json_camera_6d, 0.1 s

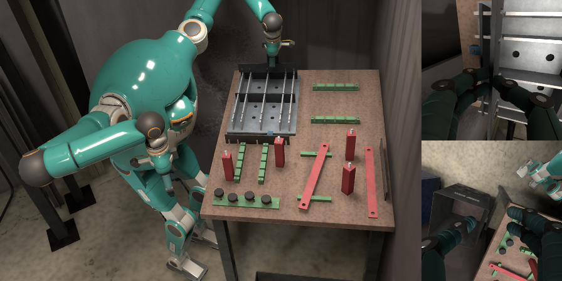R -118 127 1349, 14 71 69, -22 -66 72, 39, tips 0 -29 146, 12 27 147, -12 27 147. L 256 -316 1921, 13 49 86, -16 87 -47, 0, tips 0 8 144, 12 -7 145, -12 -7 146. Base. Camera 1267, -14 -71 -69
{"right": {"position": [-0.118, 0.127, 1.349], "rotation": [-0.965, 0.254, -0.060, -0.217, -0.658, 0.721], "gripper": 0.039, "thumb": [0.000, -0.029, 0.146], "index": [0.012, 0.027, 0.147], "middle": [-0.012, 0.027, 0.147]}, "left": {"position": [0.256, -0.316, 1.921], "rotation": [0.978, 0.078, -0.194, -0.162, 0.867, -0.471], "gripper": 0.000, "thumb": [0.000, 0.008, 0.144], "index": [0.012, -0.007, 0.145], "middle": [-0.012, -0.007, 0.146]}, "base": [0.000, 0.000, 0.000]}

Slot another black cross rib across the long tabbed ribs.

{"right": {"position": [-0.118, 0.127, 1.349], "rotation": [-0.965, 0.254, -0.059, -0.217, -0.658, 0.721], "gripper": 0.039, "thumb": [0.000, -0.029, 0.146], "index": [0.012, 0.028, 0.147], "middle": [-0.012, 0.028, 0.147]}, "left": {"position": [0.256, -0.314, 1.922], "rotation": [0.980, 0.076, -0.185, -0.159, 0.858, -0.489], "gripper": 0.000, "thumb": [0.000, -0.021, 0.125], "index": [0.012, 0.016, 0.133], "middle": [-0.012, 0.016, 0.132]}, "base": [0.000, 0.000, 0.000]}
